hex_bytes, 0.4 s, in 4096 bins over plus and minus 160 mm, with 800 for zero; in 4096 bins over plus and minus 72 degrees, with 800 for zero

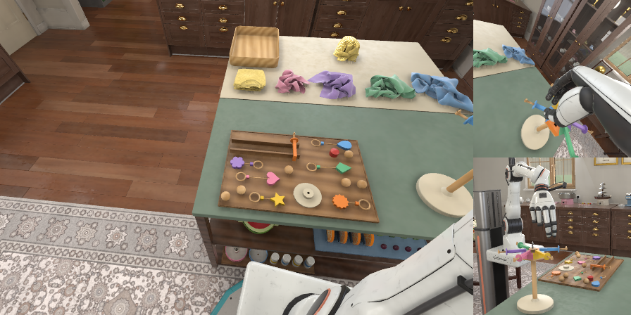R 677 396 471, 5 99 10, 92 -9 39, 20, tips 21 46 176, 33 87 178, 9 87 178, -14 57 93, -30 56 84. Base. Camera 1514, 0 79 62, 100 0 0

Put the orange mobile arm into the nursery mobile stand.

AF73D59E18767BA8ABF6080A8597ED7FA7CE7FE8007DB7ED8017FD7DB80580C7D3800800800
